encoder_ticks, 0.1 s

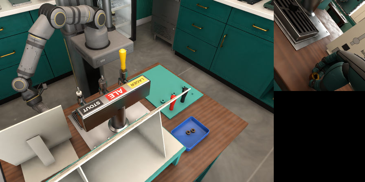R joints 69 62 -2 76 54 50 -120, 317 -425 14, 0 0 -100, 99 17 0, 12, tips 12 25 105, 21 50 105, 5 49 105. Torso joints 553. Base. Camera 968 -458 747, -54 46 -71, 63 77 2
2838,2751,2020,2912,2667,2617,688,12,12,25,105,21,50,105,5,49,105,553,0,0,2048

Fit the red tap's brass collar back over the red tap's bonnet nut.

2829,2676,2014,2965,2660,2627,715,0,14,32,103,20,46,105,5,47,104,554,0,0,2048
